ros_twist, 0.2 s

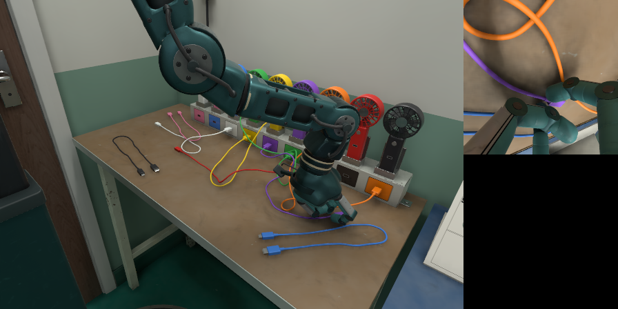R 390 -253 -1, 37 -23 -90, 76 -48 43, 24, tips 0 29 107, 13 8 137, -14 8 136. Base. Camera -111 -419 439, 64 58 -50, 68 -73 1

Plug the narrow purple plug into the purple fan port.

twist: {linear: {x: 0.012, y: -0.013, z: -0.003}, angular: {x: 0.00, y: 0.00, z: 0.00}}
gripper: {position: 0.023}
thumb: {thumb_x: 0.000, thumb_y: 0.000, thumb_z: -0.011}
index: {index_x: 0.000, index_y: 0.000, index_z: 0.000}
middle: {middle_x: 0.000, middle_y: 0.000, middle_z: 0.000}
cmd_vel: {linear: {x: 0.000, y: 0.000}, angular: {z: 0.00}}
